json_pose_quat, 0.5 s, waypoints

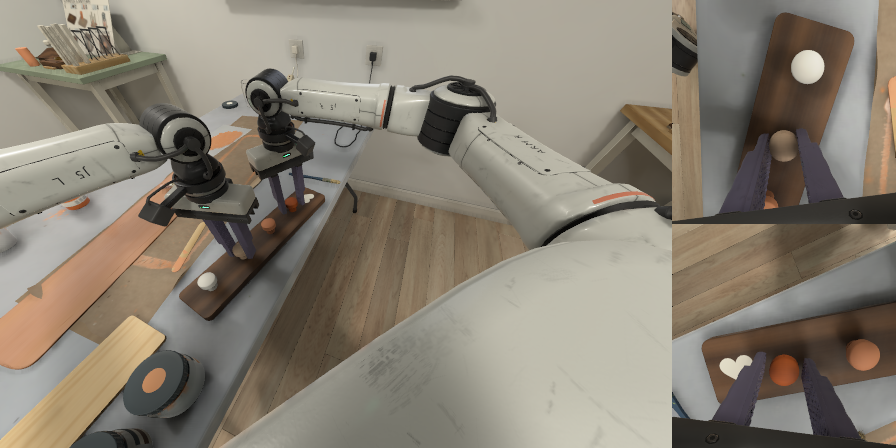R 558 -158 41, 0 0 -100, -14 99 0, 42. L 479 -7 41, 0 0 -100, 62 79 0, 30. Base. Camera 137 -40 438, 57 -34 -75, -51 -86 0
{"right": {"position": [0.558, -0.158, 0.041], "rotation": [0.001, -0.068, 0.998, -0.001], "gripper": 0.042}, "left": {"position": [0.479, -0.007, 0.041], "rotation": [0.001, -0.327, -0.945, 0.001], "gripper": 0.030}, "base": [0.000, 0.000, 0.000]}

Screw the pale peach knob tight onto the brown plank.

{"right": {"rotation": [0.001, -0.067, 0.998, -0.001], "gripper": 0.000}, "left": {"position": [0.480, -0.007, 0.041], "rotation": [0.001, -0.325, -0.946, 0.001], "gripper": 0.045}}
